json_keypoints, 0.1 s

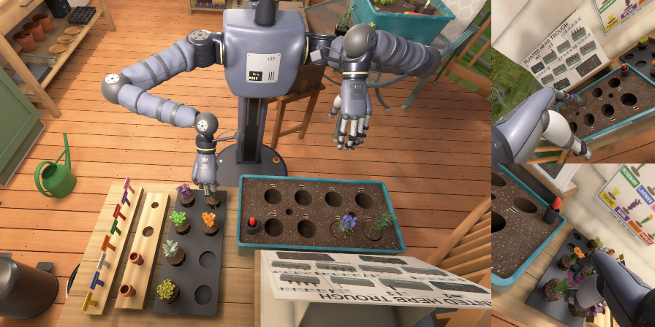R 517 -192 947, 0 0 -100, 100 -8 0, 26, tips 15 25 124, 24 65 126, 6 67 125, -10 40 61, -21 40 55. L 485 169 1191, 0 0 -100, -100 0 0, 96, tips 15 12 123, 21 -106 124, 4 -106 125, -13 -107 122, -28 -104 102. Base. Camera 949 -127 1699, -57 6 -82, 5 100 4
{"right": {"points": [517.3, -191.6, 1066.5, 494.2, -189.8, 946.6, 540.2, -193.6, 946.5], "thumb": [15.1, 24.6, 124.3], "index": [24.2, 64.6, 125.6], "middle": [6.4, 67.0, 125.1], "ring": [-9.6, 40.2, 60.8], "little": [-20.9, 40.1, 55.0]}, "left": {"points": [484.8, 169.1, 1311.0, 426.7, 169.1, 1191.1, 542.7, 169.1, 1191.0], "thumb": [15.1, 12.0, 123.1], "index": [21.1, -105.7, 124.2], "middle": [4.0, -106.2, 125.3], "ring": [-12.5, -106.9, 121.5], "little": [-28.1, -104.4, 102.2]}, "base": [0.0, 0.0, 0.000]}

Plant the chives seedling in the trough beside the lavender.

{"right": {"points": [517.5, -191.6, 1069.4, 501.6, -190.4, 949.4, 533.1, -193.0, 949.4], "thumb": [16.8, 39.2, 120.7], "index": [22.9, 56.8, 123.5], "middle": [6.0, 59.1, 122.5], "ring": [-9.6, 40.2, 58.6], "little": [-20.9, 40.1, 53.0]}, "left": {"points": [484.7, 169.2, 1311.0, 426.6, 169.2, 1191.1, 542.6, 169.2, 1191.0]}}
